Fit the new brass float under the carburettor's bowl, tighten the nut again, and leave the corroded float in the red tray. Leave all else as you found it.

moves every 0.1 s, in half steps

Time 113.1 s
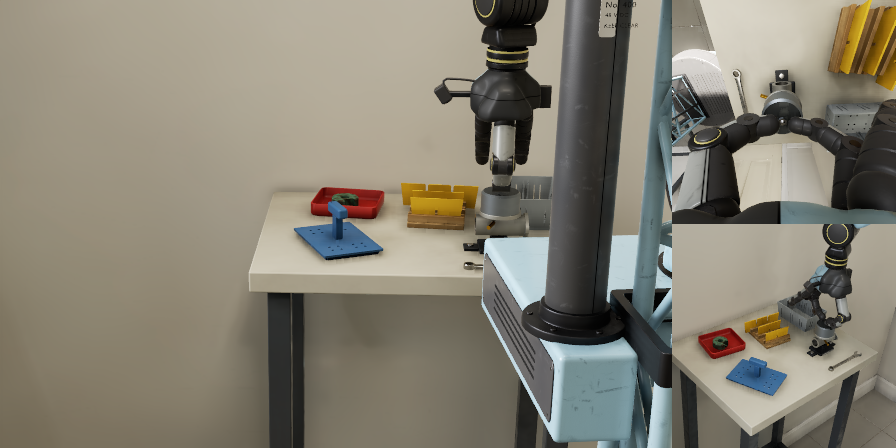C517 R563604649501600500505500600010t500482658i530623659m500516660r470625657e591451574

R498498499499398502500
R500500500500398500500i500502498
R500502500500398500500
R499500498500398500500
R501500498500398500500
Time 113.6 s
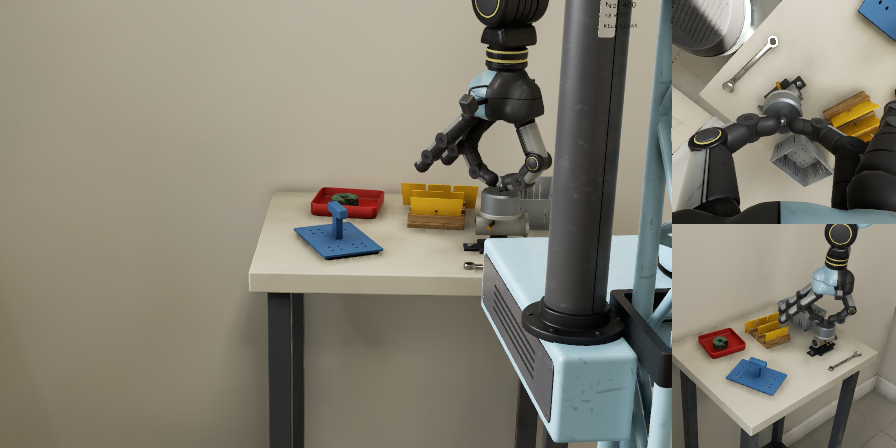C517 R562604648500600500423500564010t500482658i530625656m500516660r470625657e601452576

R500500500500398500500
R501500498498398499500
R501500498498398499500
R501500498500398500500e550516516
R500500500500398500500
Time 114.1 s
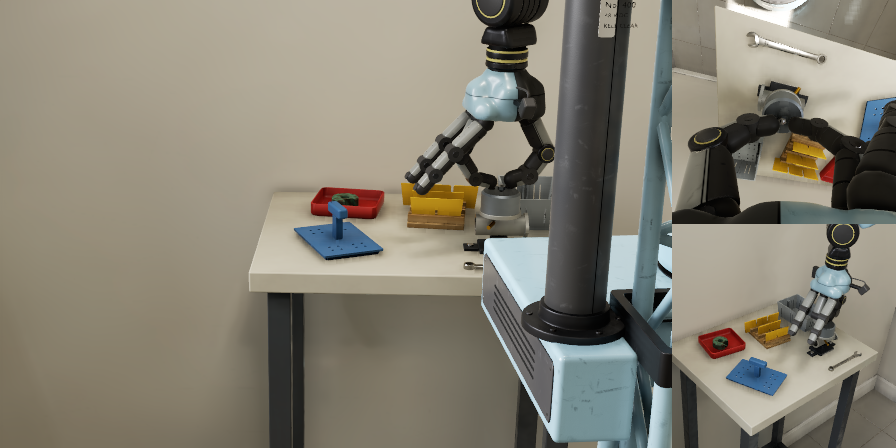C517 R562603648500600500403500476010t500482658i530625656m500516660r470625657e612455580

R501500498500398500500
R500500500500398500500
R501500498500398500500
R502500499500398500500
R502500501500414500500
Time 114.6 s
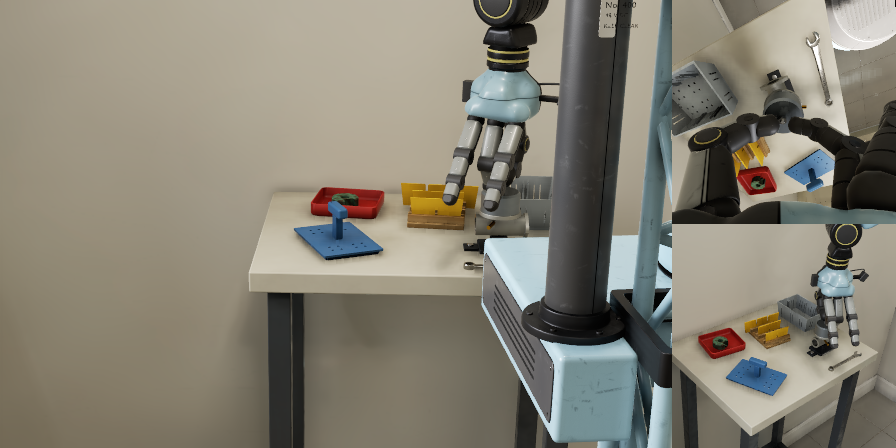C517 R563604648500600500461500408010t500482658i530625656m500516660r470625657e625460584

R500500500500452500500
hold
hold
hold
Rt500503500m500497500
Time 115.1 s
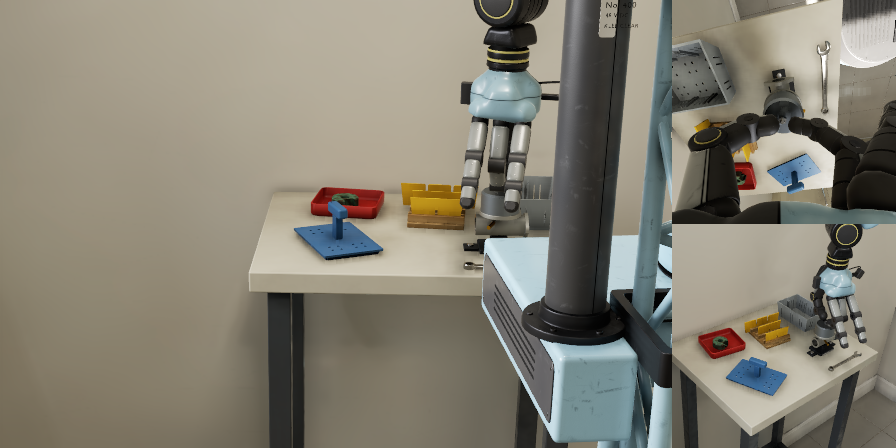C517 R563604648500600500473500404010t500482658i530625656m500515660r470625657e628462585

R500500500500502500500t500505500m500495500
R500500500500504500500m500495500
R502498501500508500500t500504500m500495500
R500500500500516500500t500500499m500499499
R500500500500528500500t500501498i500498502m500497497r500499501
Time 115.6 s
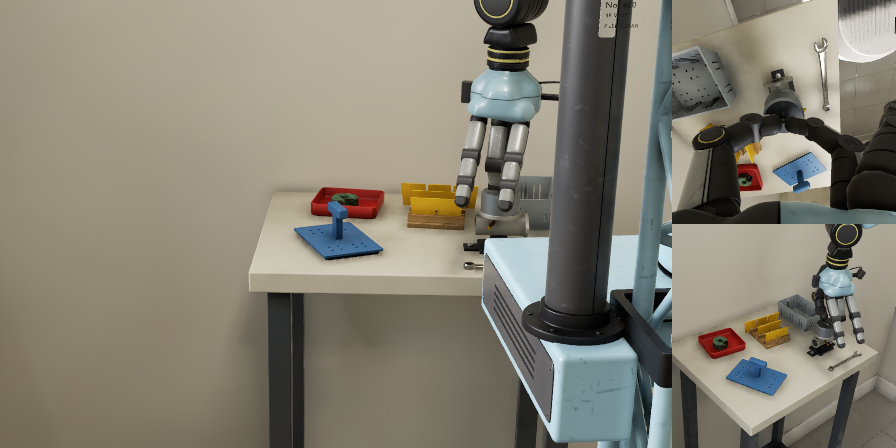C517 R563604648500600500464500407003t500485658i530625656m500511661r470625657e627462585

R500500500500558500500t500503497i500493506m500494496r500495504e477488492
R498500499500586500500t500504497i500493506m500492495r500492507
R500500500500600500500i500493506m500492496r500493506
R498500501500602500500i500492506r500492506
R499498502500604500500t500505498i500492506r500492506
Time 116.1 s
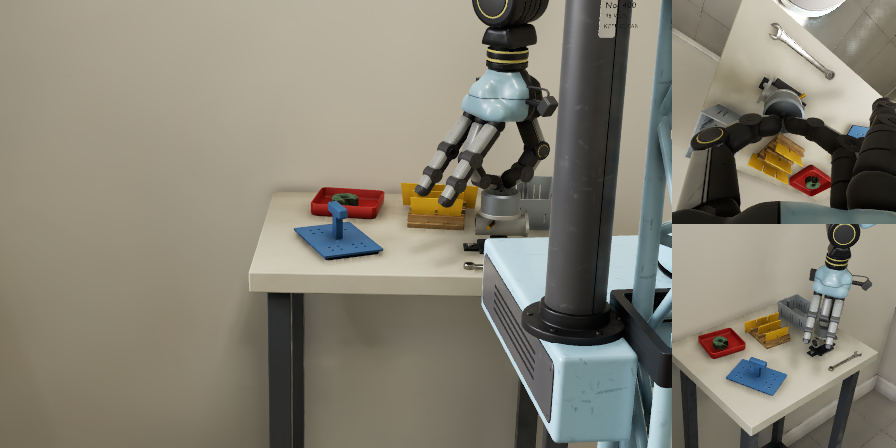C517 R562604648500600500408500461003t500485658i530615665m500511660r470615666e617457581

R499498502500604500500i500492506r500492506
R499500502500602500500i500492505r500492505
R499500502500602500500i500493505r500495503
R500500500502602501500
R500500500502602501500i500496502r500496502
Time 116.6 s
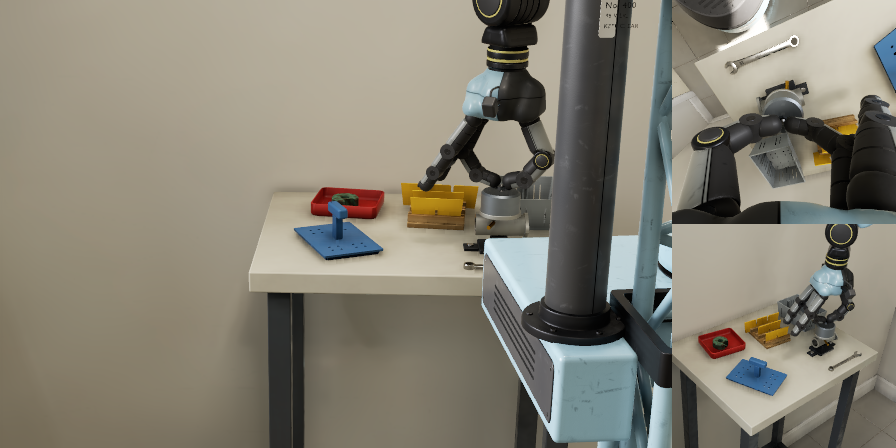C517 R563604648500600500414500551003t500485658i530606672m500511660r470606671e605453577

R500500500500602500500i500502499r500495503
R500500500500602500500
R500500500500602500500i500499500r500496502
R500500500500602500500i500499500e469496492
R500500500500602500500
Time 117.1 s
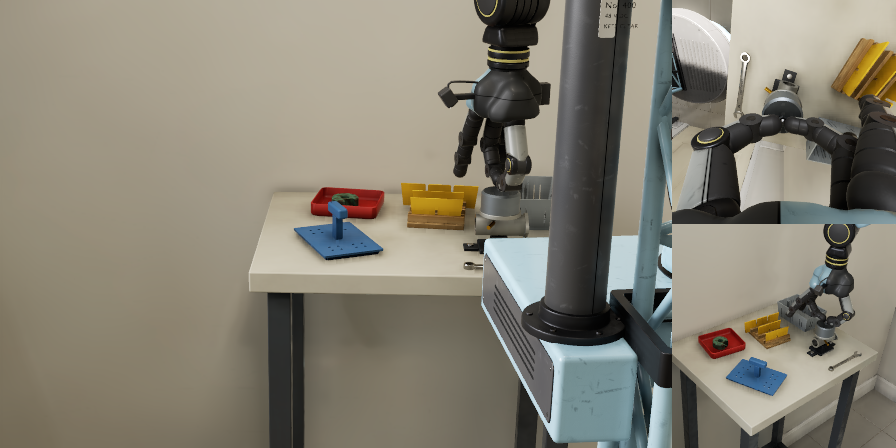C517 R563604649500600500489500599003t500485658i530604672m500511660r470600674e595451575

R500500500500602500500i500496502r500498501
R500500500500602500500
R500500500500602500500i500494503r500497501
R501500498500602500500
R501500498500600500500i500497501
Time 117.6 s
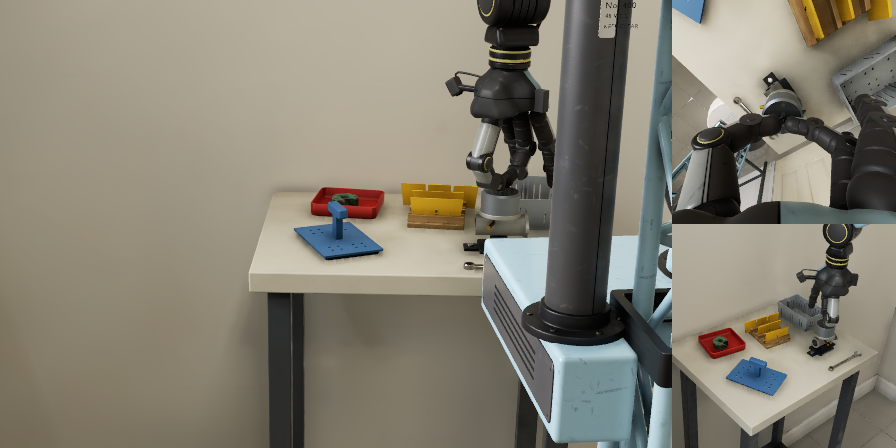C517 R563604648499600500573501568003t500485658i530599675m500511660r470596676e586450572

R501502498500600500500i500497501r500498501
R501502498501598498500i500496501
R501502498501598498500
R501502498500598500500
R501502498500598500500
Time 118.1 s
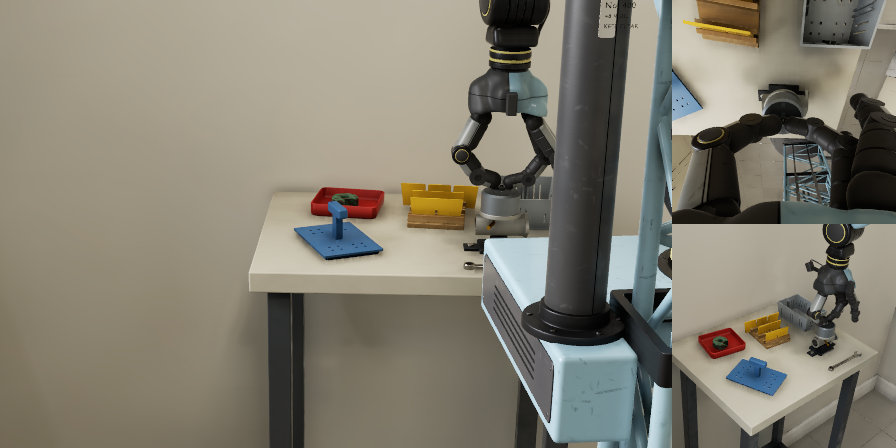C517 R563604648499600500599501485003t500485658i530594676m500511660r470595677e576451569

R501502498500598500500
R499502498500598500500e469504494
R499502498500582500500
R500502500498546499500
hold
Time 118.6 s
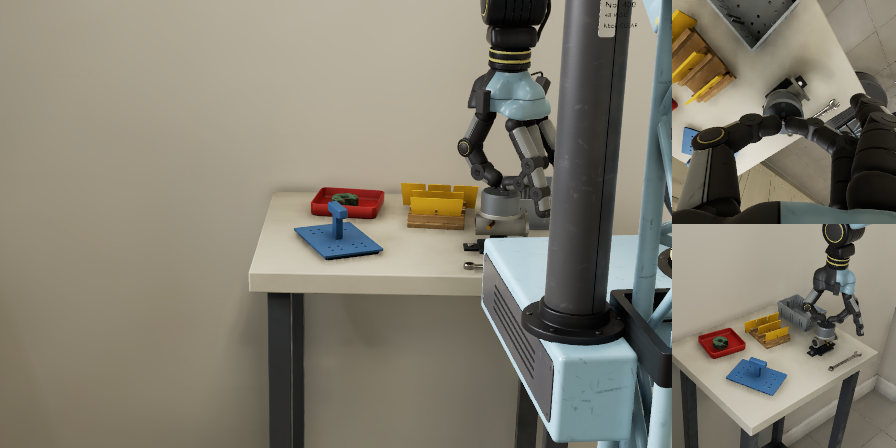C517 R563604648500600500570500428003t500485658i530594676m500511660r470595677e569451567

hold
R501500498500496500500m500493496
R501502498500492500500t500502499m500497498
R500502500500482500500t500499500m500501500
R500500500500468500500
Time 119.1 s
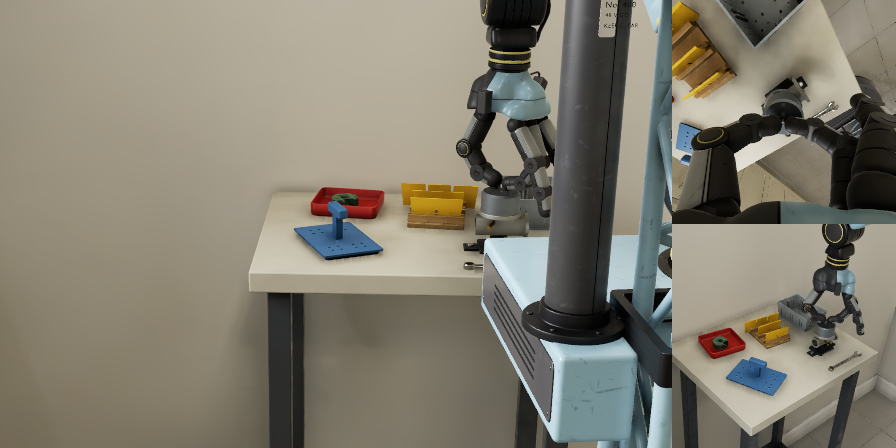C517 R563604648500600500576500435003t500485658i530594676m500511660r470595677e569451567

R500500500500442500500t500499500
R502500501500418500500t500498500m500501500
R501500502500404500500t500497500i500511495m500504500r500511494
R501498502500402500500t500498500i500515492r500517491
R499498502500402500500i500517491r500522487
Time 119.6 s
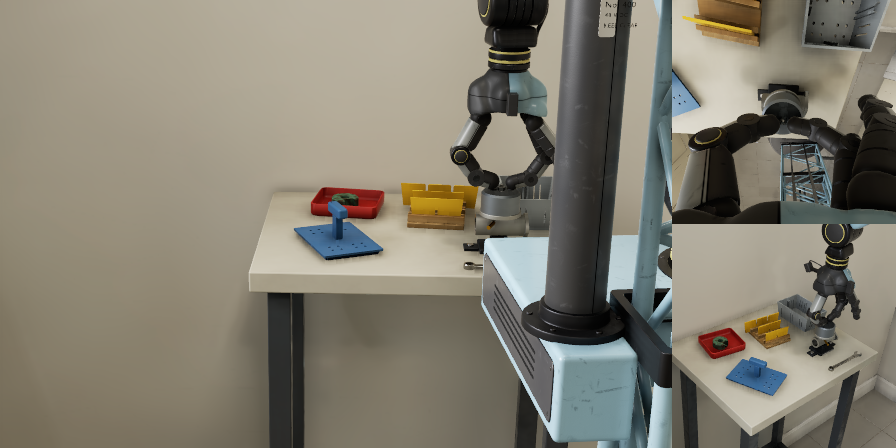C517 R563604648500600500600500506009t500482658i530605671m500515660r470607670e576451569

R499498502500402500500i500516490r500516489
R499500502500402500500i500513490r500510492
R500500500499402502500i500510492r500505496
R500500500499402502500i500507494
R499500502500400500500
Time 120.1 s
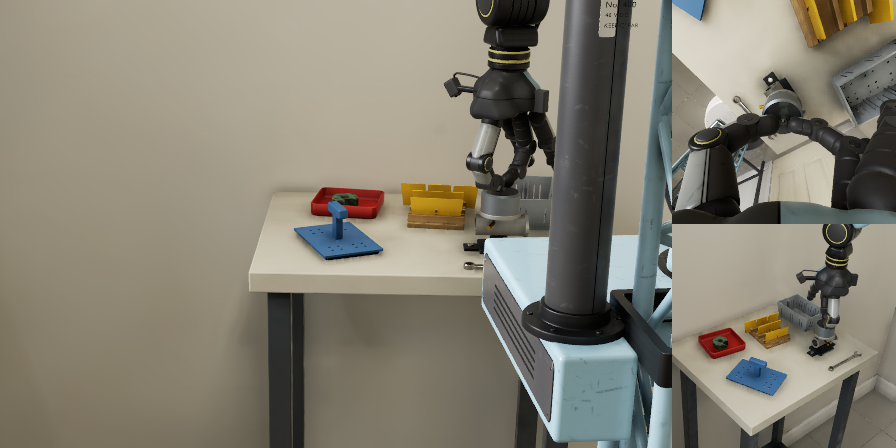C517 R563604649500600500558500582010t500482658i530623658m500516660r470620661e585450572

R499500502500398500500i500502498r500505496
R498500499500398500500r500504496e545504510
R500498500500398500500
R500498500500398500500
R498500499500398500500
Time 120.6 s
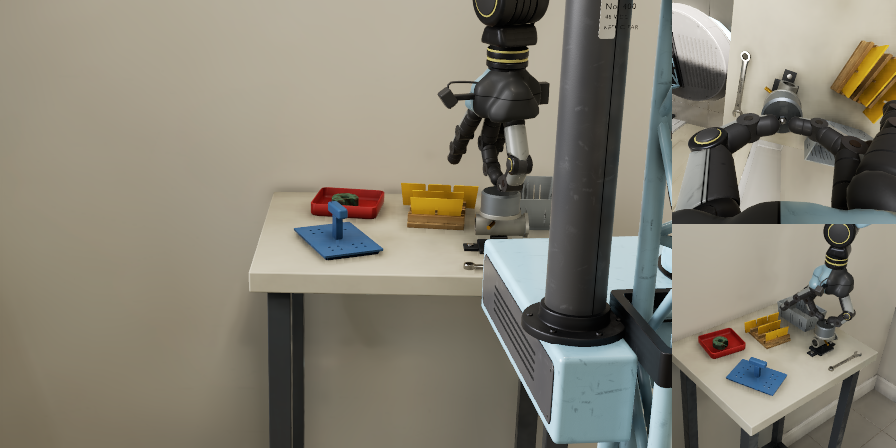C517 R563604649500600500468500595010t500482658i530624657m500516660r470624657e595451574

R499502498500398500500
R501500498498398499500
R500500500498398499500
R500500500500398500500
R498500499500398500500
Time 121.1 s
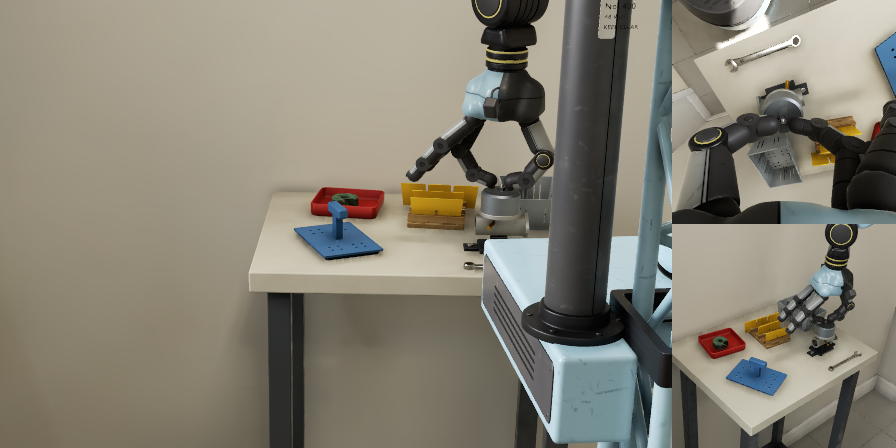C517 R563604648500600500405500531010t500482658i530624657m500516660r470624657e605453578

R499500498500398500500
R501500498500398500500
R502500499500398500500e554518517
R502500499500398500500
R502502501498398499500
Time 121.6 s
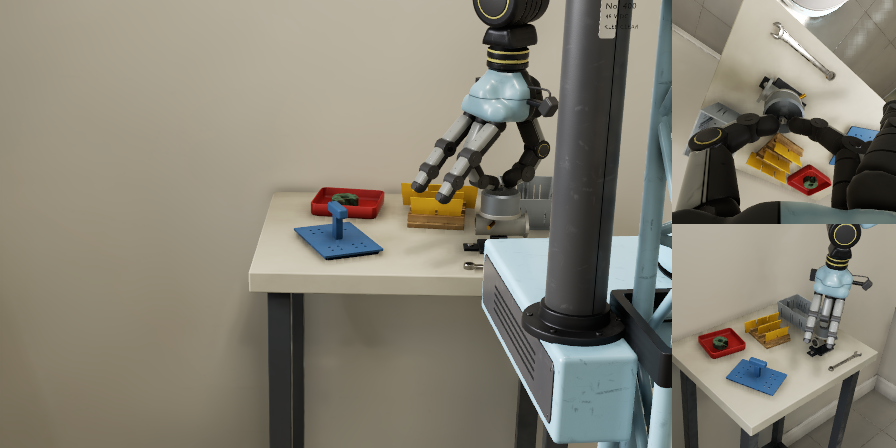C517 R563604648500600500418500442010t500482658i530624657m500516660r470624657e618457581

R501500498498398499500
R501500498500398500500
R502500501500414500500
R502500501500452500500
hold
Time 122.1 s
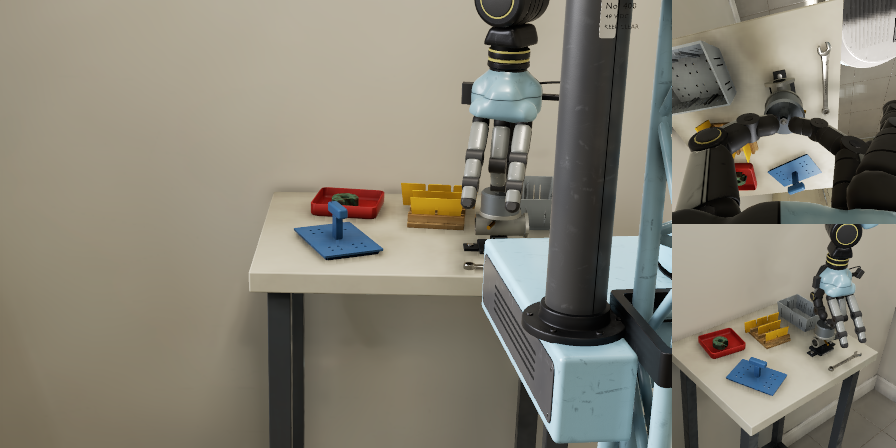C517 R563604648500600500473500404010t500482658i530624657m500516660r470624657e628463585

hold
hold
Rt500503500m500497500
R498500499500502500500t500505500m500495500
R498500499500504500500t500505500m500495500
R498500499500508500500t500505500m500495500
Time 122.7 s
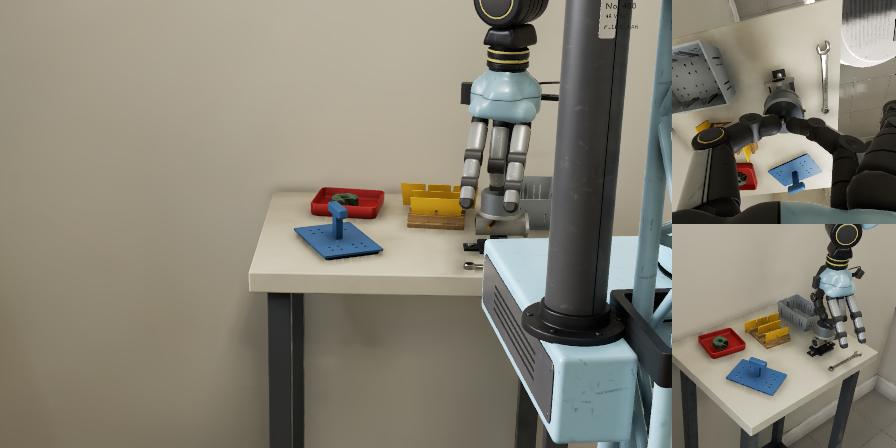C517 R563604648500600500472500404003t500485658i530624657m500512660r470624657e628462585

R498500499500516500500t500500499m500499499
R498500499500530500500t500501498i500498502m500497498r500498502
R498500499500558500500t500503497i500495505m500494496r500494505
R498500499500586500500t500505497i500493506m500492496r500493506
R498500499500600500500i500492506m500493496r500492506
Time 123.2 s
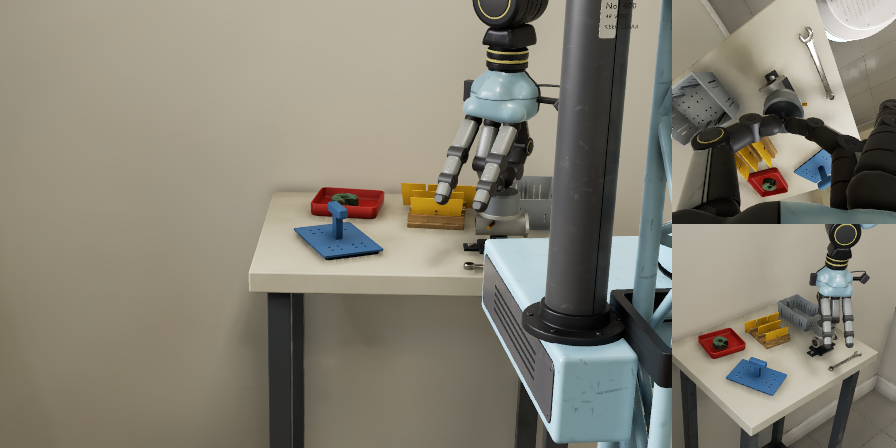C517 R562604648500600500435500424003t500485658i530621661m500511660r470620661e622459583

R498500499500602500500t500506497i500492506m500493496r500492506
R500500500500602500500i500492506r500492506
R498500499500602500500i500492505r500492505e460484487
R498500499500602500500i500492505r500492505
R498500499500604500500i500492505r500492505
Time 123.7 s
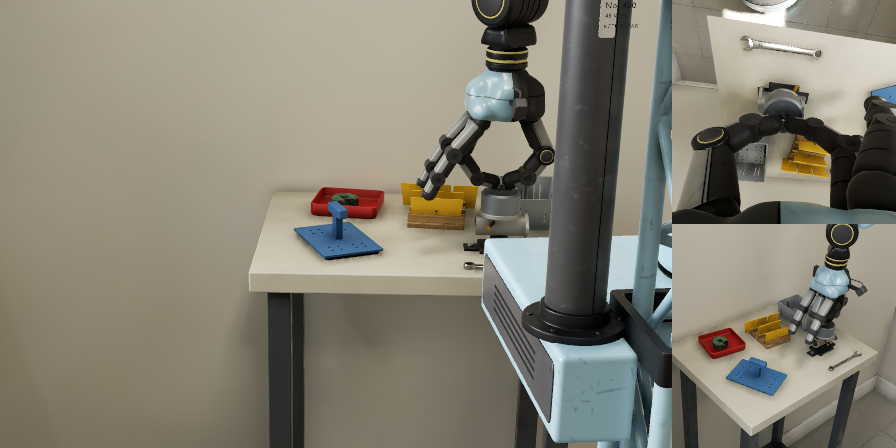C517 R562604648500600500400500506002t500485659i530608670m500510660r470608669e610455579

R498500499500604500500i500492505r500492505
R498500499500602500500i500492505r500492505
R498500499500602500500
R498500499502602501500
R498500499502602501500
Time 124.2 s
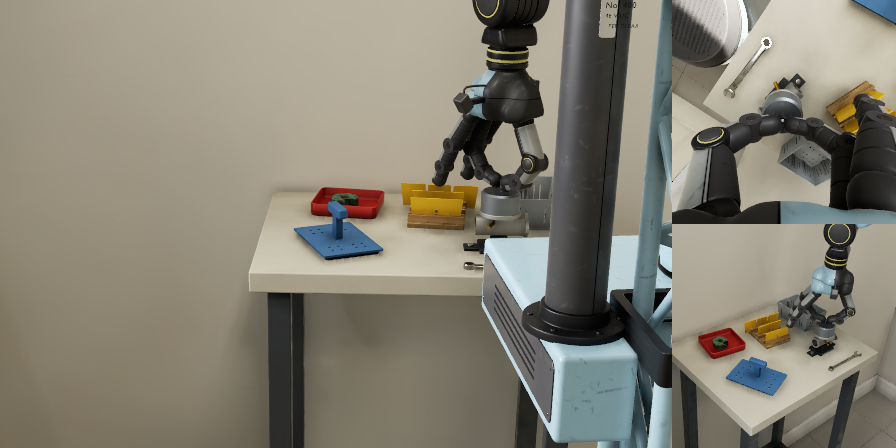C517 R563604649500600500446500584002t500484659i530598675m500510660r470598675e599452576

R498500499500602500500t500506496i500501499
R498500499500602500500
R498500499500602500500
R501500498500602500500i500498501
R501500498500604500500
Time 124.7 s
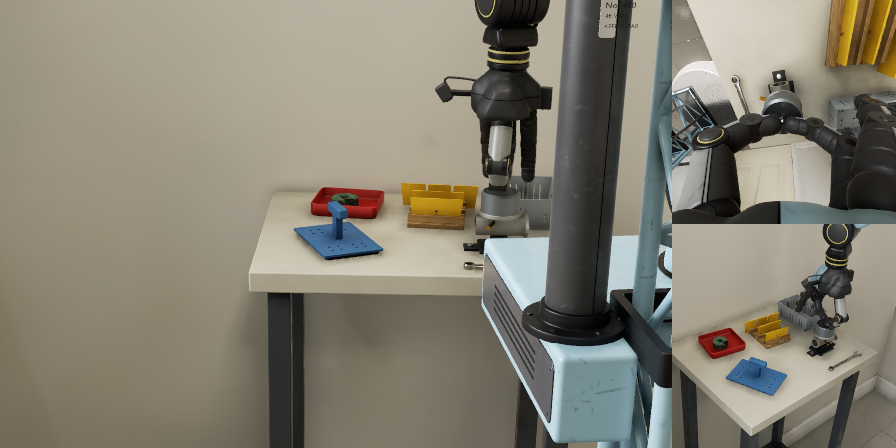C517 R563604649500600500535500594003t500485659i530599675m500511660r470598676e589451573

R501500498500604500500e470498490
R499500498500602500500
R499502498500602500500
R499502498500600500500
R499502498500600500500
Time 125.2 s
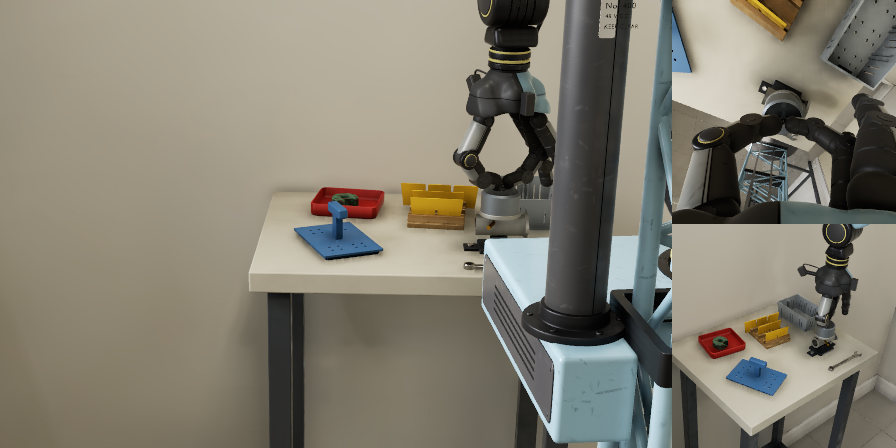C517 R563604648500600500596500528003t500486658i530597676m500511660r470598676e580451570

R499502498500600500500
R499502498500600500500
R499502496498602499500
R499502496498602499500
R499502498500576500500
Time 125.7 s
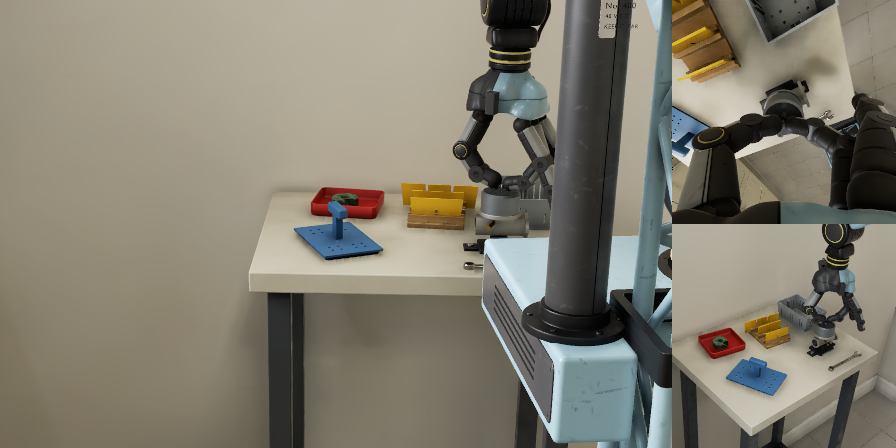C517 R563604648499600500580500441003t500486658i530597676m500511660r470598676e570451568

R499502498501536498500
hold
hold
Ri500499500
R499502498500496500500t500502499m500496499
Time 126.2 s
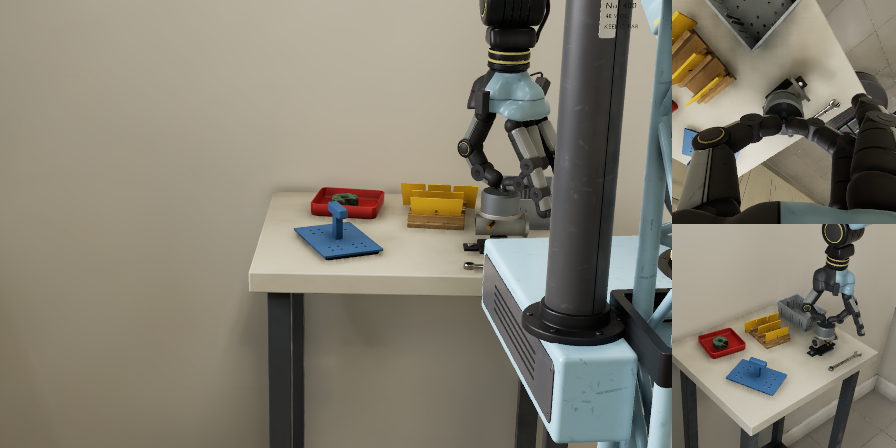C517 R563604648500600500570500428003t500486658i530596676m500511660r470598676e568452567

R499502498500492500500t500499500i500501500m500500501
R499502498500482500500i500501500m500501500
R500500500498468499500
R502500501498440499500t500498500m500502499
R502500501500412500500t500497500i500508496m500504500r500508496
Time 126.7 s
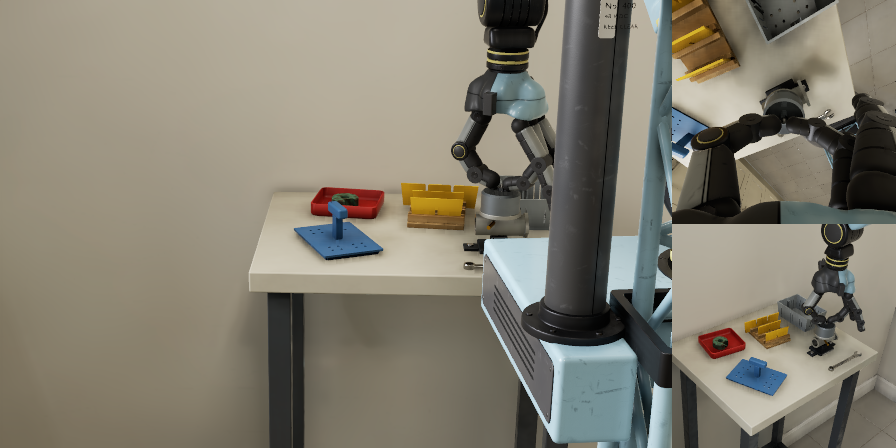C517 R563604648500600500589500455006t500484658i530597676m500513660r470598675e570452568

R502500501500400500500e546494513
R501498502500400500500i500514492m500502500r500513492
R501498504499400502500i500512492r500515489
R499500502499400502500i500510493r500514489
R500500500500398500500i500505496r500511491
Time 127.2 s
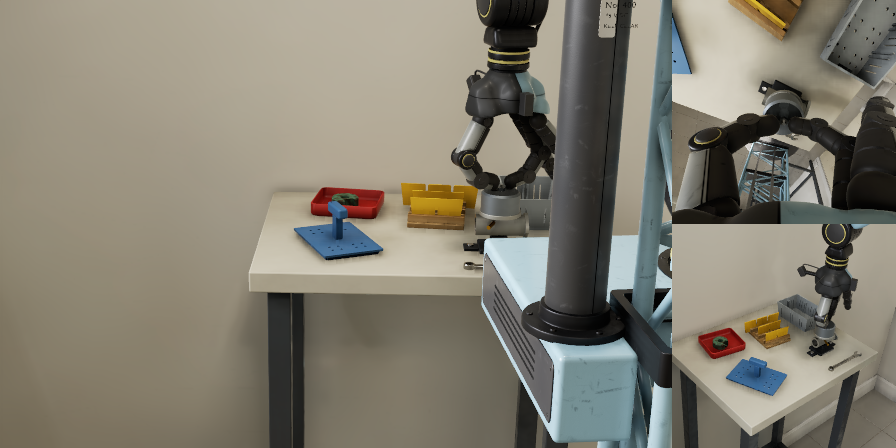C517 R563604648500600500590500544010t500482658i530612667m500515660r470618663e581451571

R500500500500398500500i500513489r500508494
R498498499500398500500r500505496
R499500502500398500500
R499500502500398500500i500505496r500501499
R500500500500398500500i500505496
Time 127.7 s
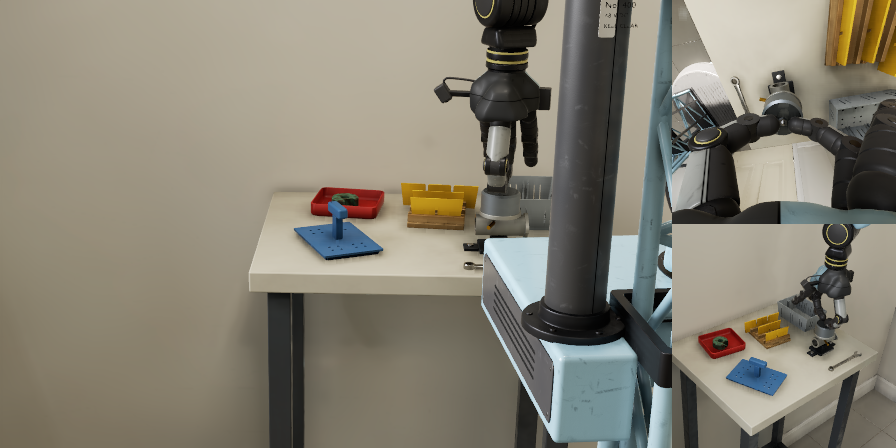C517 R563604649500600500519500598010t500482658i530622659m500516660r470624657e590451573

R498500499500398500500
R498500499500398500500i500502498
R500500500500398500500
R500500500500398500500i500502498
R501500498498398499500e548510515
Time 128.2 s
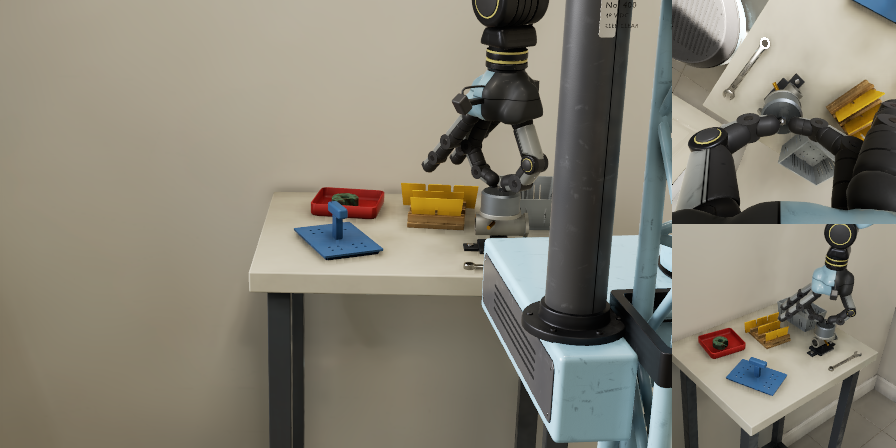C517 R562604648500600501432500574010t500482658i530623659m500516660r470624657e599452576

R498500499498398499500
R500500500500398500500
R499500498500396500500
R501500498500396500500
R502500499500398500500
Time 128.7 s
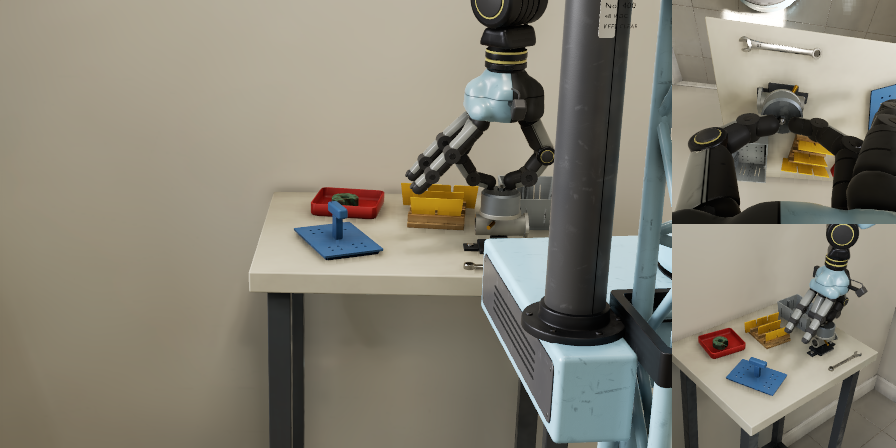C517 R562604648500600500401500489010t500482658i530623659m500516660r470624657e611455580

R501500498500398500500
R501500498500398500500
R500500500500398500500
R502500499500398500500
R502500501500398500500e554530521
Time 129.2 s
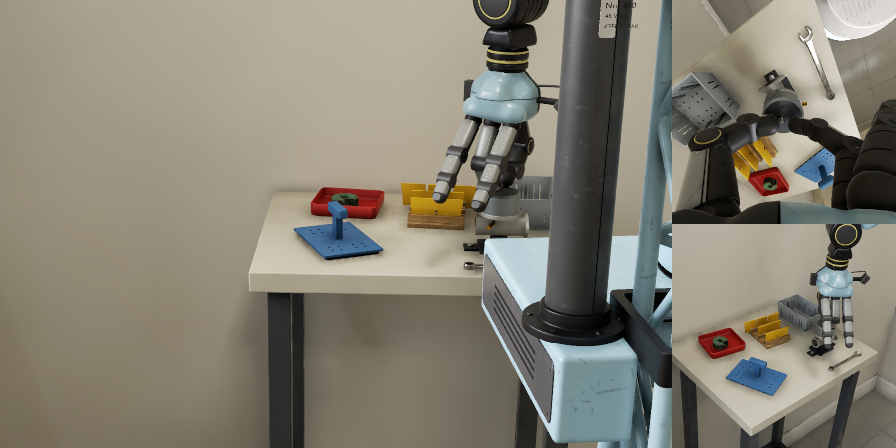C517 R562604648500600500450500413010t500482658i530623659m500516660r470624657e623460583

R502500501500424500500
R500500500500464500500
hold
hold
R502500501i500502498
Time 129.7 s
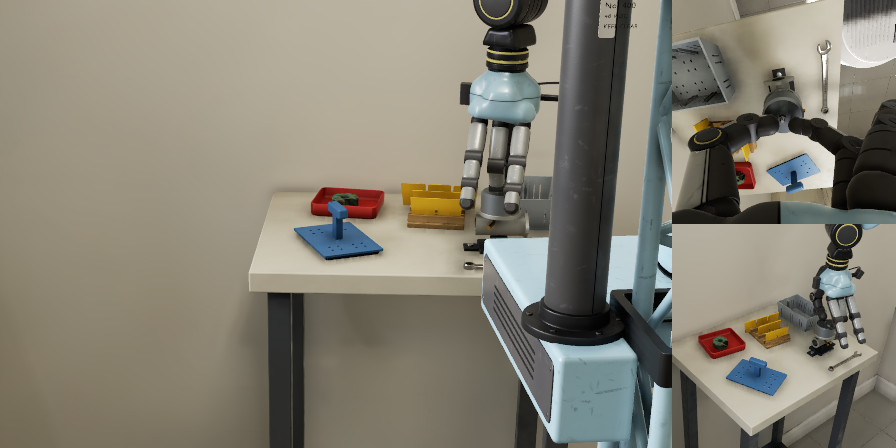C517 R562604648500600500473500404010t500482658i530623659m500516660r470624657e628463585

R502500501500502500500t500504500m500496500
R502500501500504500500t500505500m500495500
R500500500500506500500t500505500m500495500
R502500501500508500500t500504500m500495500
R500500500500516500500t500500499m500499499
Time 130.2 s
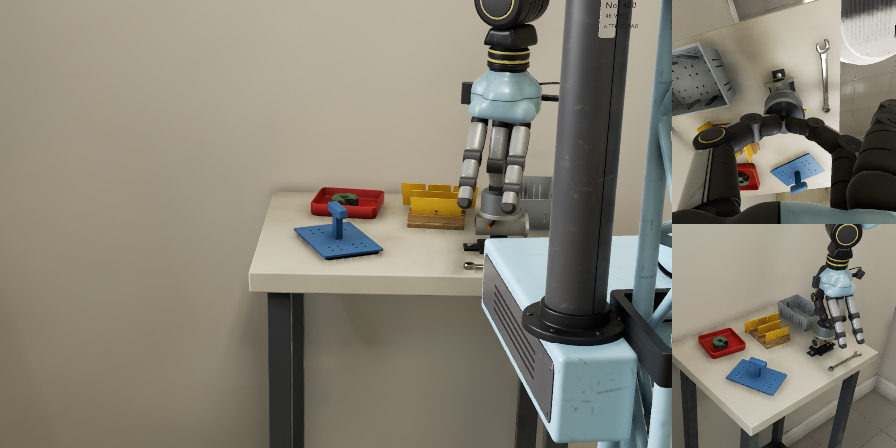C517 R563604648500600500468500405003t500486659i530622659m500511661r470624657e628462585

R500502500500528500500t500504497i500501499m500492495r500497503
R500502500500558500500t500508494i500497502m500485490r500493506
R500500500500584500500t500512492i500493505m500481487r500493506
R500500500500598500500i500492506r500492506
R500500500500602500500i500495504m500480487r500492506
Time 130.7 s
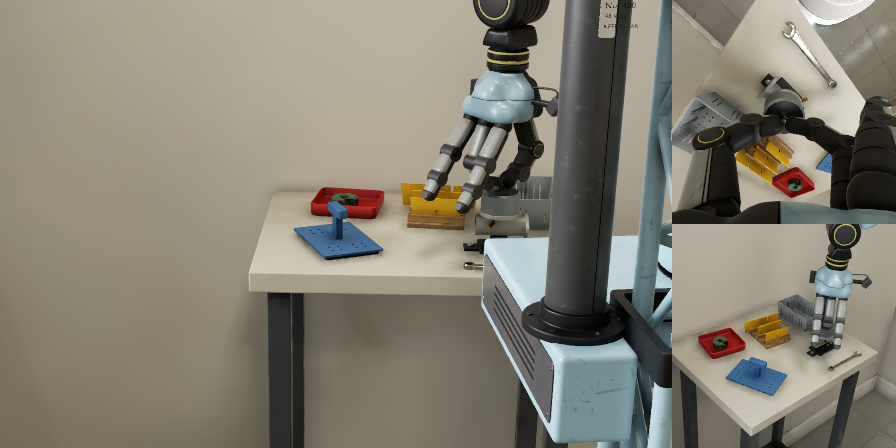C517 R563604648500600500417500444003t500486658i530610669m500511660r470616664e619458582

R500500500500602500500i500498501r500492506
R500500500500602500500r500492505
R500500500499602502500i500500499r500492505e462488488
R500500500499602502500i500502498r500492505
R500500500500602500500r500492505
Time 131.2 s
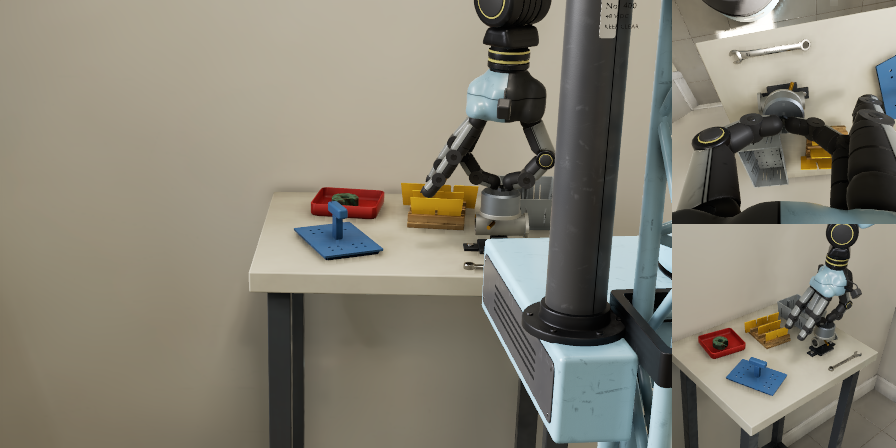C517 R563604648500600500405500533002t500486658i530603674m500511660r470604672e608454579

R499500502500602500500
R499500502500602500500
R499500502500600500500
R499500502500600500500
R500500500500602500500
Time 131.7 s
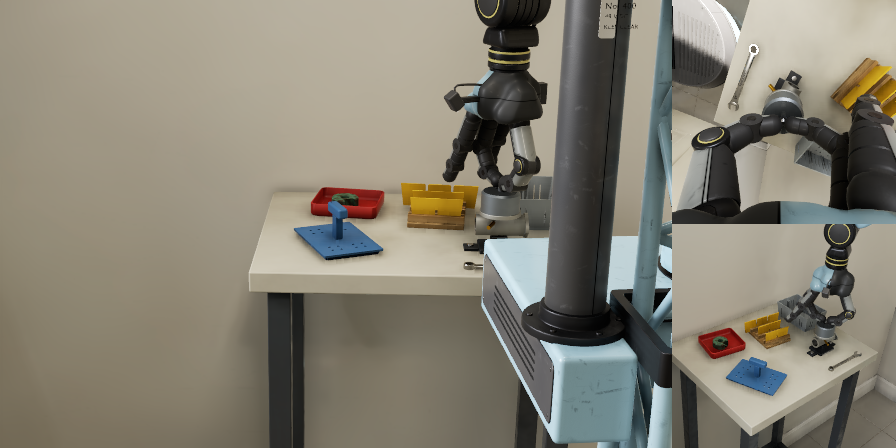C517 R563604649500600500469500595002t500485658i530602674m500511660r470599675e597452575

R500500500500602500500
R500502500501602498500
R500502500501602498500e467498491
R500502500500602500500
R502502501502600501500
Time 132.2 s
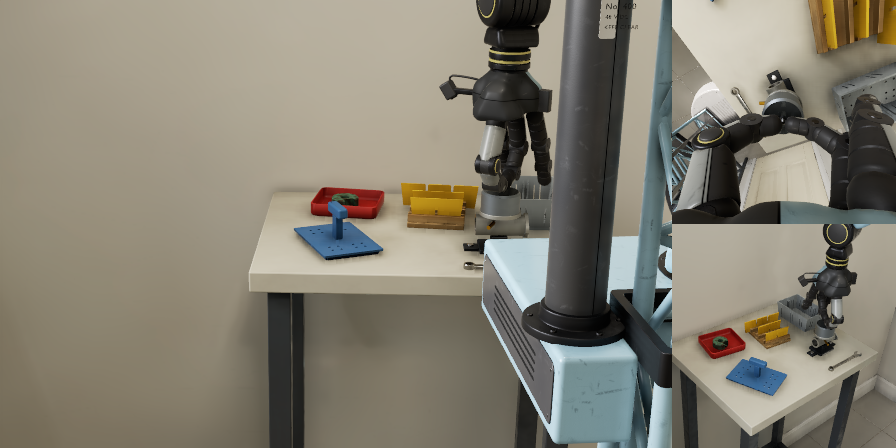C517 R563604648500600500558501582002t500485658i530602674m500511660r470599675e588451573

R502502501500600500500
R500502500500602500500
R500502500500602500500
R500502500501598498500
R502502501501564498500
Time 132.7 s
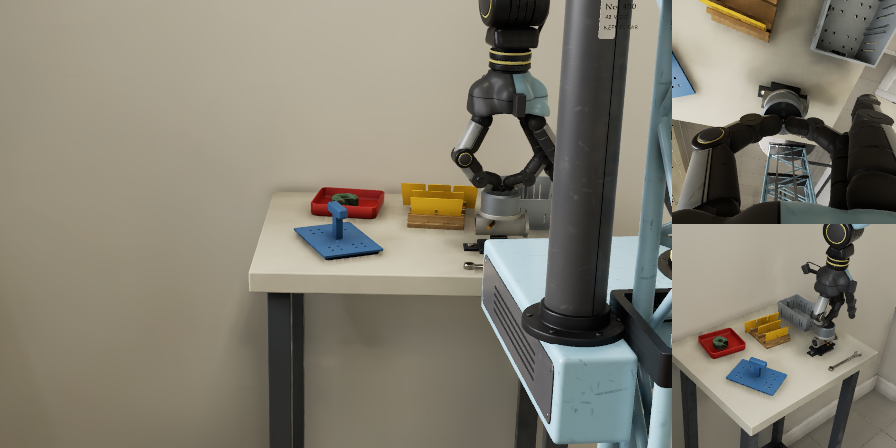C517 R563604648500600500600500507002t500485658i530602674m500511660r470599675e578451570

R502502501500526500500
hold
hold
R502502501498514499500
R502502501498532499500
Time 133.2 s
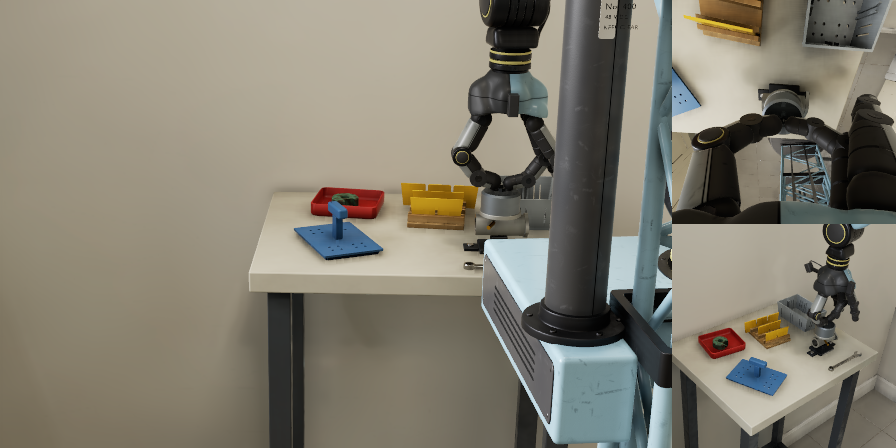C517 R563604648499600500600501494002t500485658i530602674m500511660r470599675e577451569

R502502501500542500500
R502502501501542498500
R502502501501542498500
R502502501500542500500
R502502501500542500500
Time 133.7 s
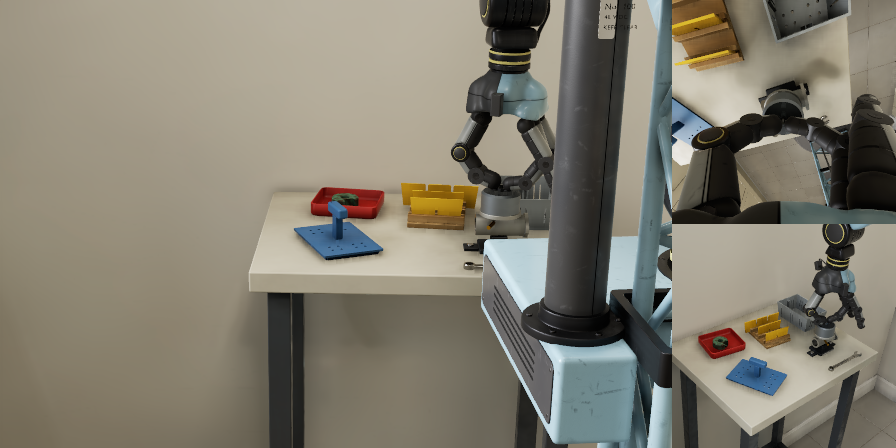C517 R563604648500600500590501457002t500485658i530602674m500511660r470599675e572451568

R502502501500542500500
R502502501500540500500
R502502501500542500500
R502502501498542499500
R501502498498542499500
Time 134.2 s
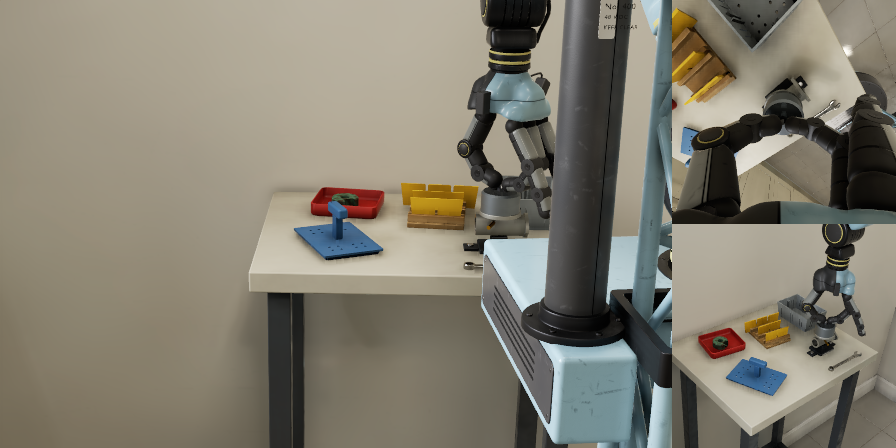C517 R563604648500600500568500427003t500485658i530602674m500511660r470599675e568452567

R501502498500542500500
R501502498500540500500
R501502498500532500500
R500502500498522499500
R500502500500516500500
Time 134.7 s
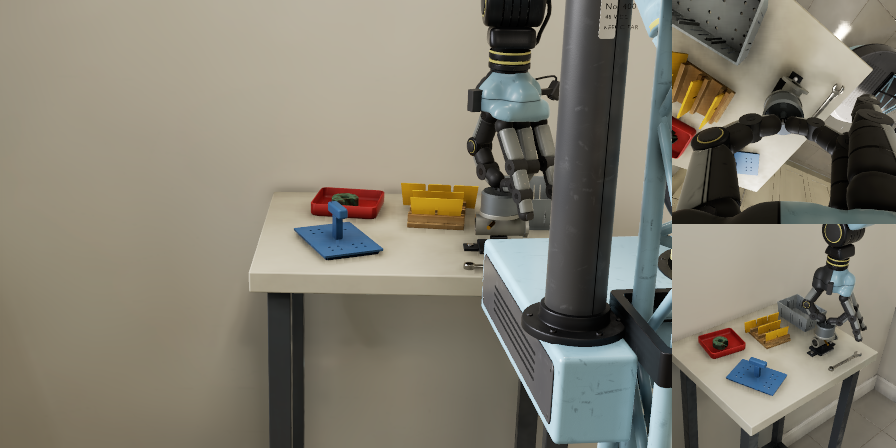C517 R563604648500600500544500410004t500485659i530602674m500511660r470599675e564453566

R500502500500514500500
R501502498500514500500
R500502500500514500500
R500502500500524500500
R501502498500536500500
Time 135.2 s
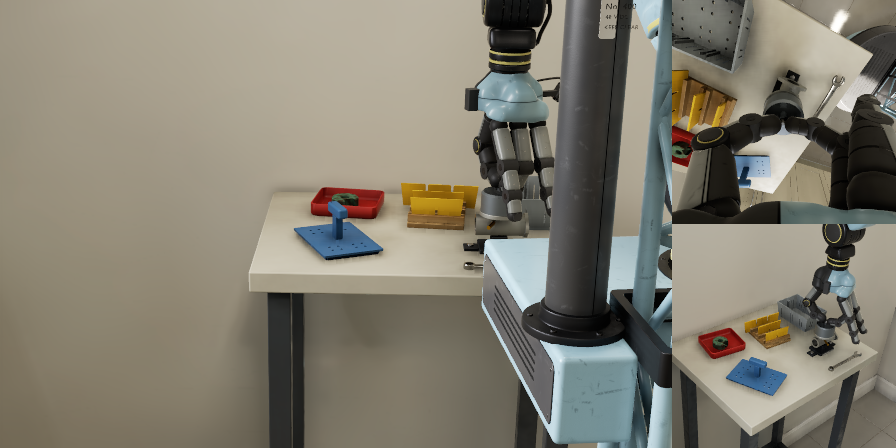C517 R563604648500600500528500404003t500485659i530602674m500511660r470599675e563453566

R501502498498542499500e458512493
R501502498498542499500e439518489
R498502499501542498500e431522487
R498502499500540500500e435524487
R500502500500524500500
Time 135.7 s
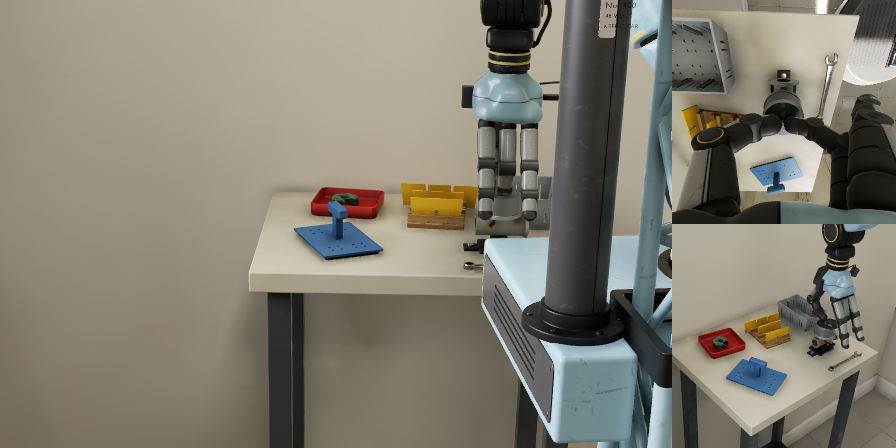C517 R563604648499600500491500400002t500485658i530602674m500510660r470599675e549457563

hold
hold
R500502500500498500500t500510494i500505497m500485491e490504499
R501502498500494500500t500503498i500502499m500495497e484506498
R501502498500484500500t500499500i500501500m500500501e484508498
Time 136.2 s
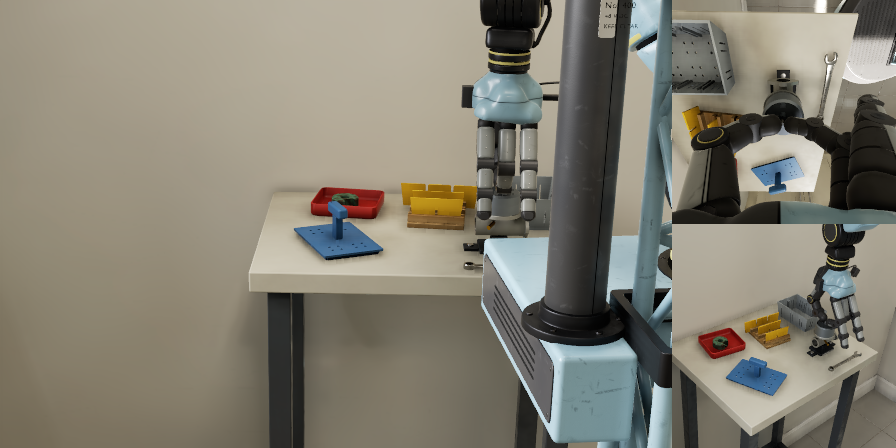C517 R563604648500600500493500400003t500485658i530603673m500510660r470599675e546458562

R500502500500468500500i500499501m500501500
R502500501500440500500t500499500m500502500
R502500501500414500500t500498500m500502500
R502500501500400500500t500496500i500504497m500505500r500505497
R500500500500396500500t500497500m500504500
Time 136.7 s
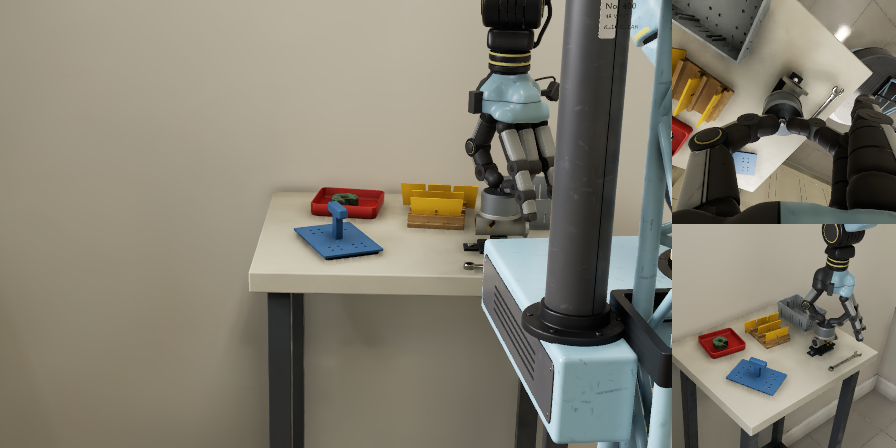C517 R563604648500600500557500418009t500482658i530601675m500514660r470602674e552456564

R502498501500396500500i500507496r500505497
R502498501500398500500t500501500i500512493r500511493
R501500502500398500500i500517488r500514490
R499500502500398500500i500511492r500514490
R501500502500398500500i500513489r500512491
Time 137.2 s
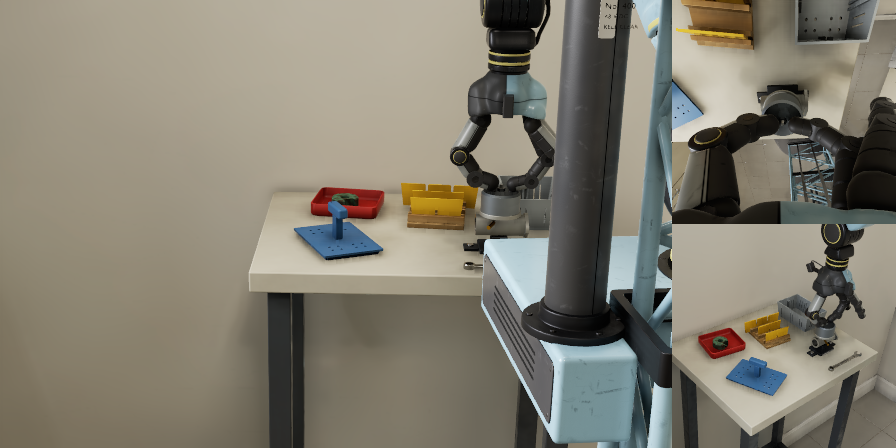C517 R563604648501600500600499497011t500482658i530616665m500516660r470618663e564453566

R500498500500398500500i500509492r500508494
R500498500499420502500r500504496
R500500500499460502500i500504497r500502498
hold
R500500500500500500500
